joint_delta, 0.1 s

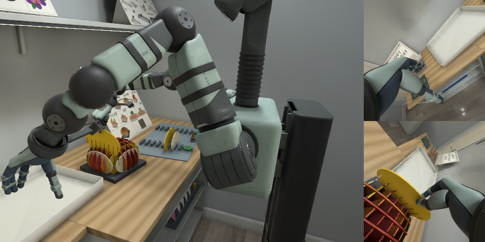R joints 112 12 -11 40 -63 -41 -37, 648 -201 207, 15 -4 -99, 26 97 0, 0, tips 14 33 105, 14 44 106, 5 38 52, -8 36 47. L joints 154 -13 -58 122 -55 -10 -15, 440 350 298, 0 0 -100, -100 0 0, 81, tips 13 10 103, 18 -89 104, 3 -89 105, -11 -90 102. Torso joints 731. Base. Camera 49 712 607, 24 -92 -31, -96 -27 4

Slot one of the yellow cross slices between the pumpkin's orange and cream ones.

R488496492504505517489501t503512495i501493498m500500500r500500500 B500500500
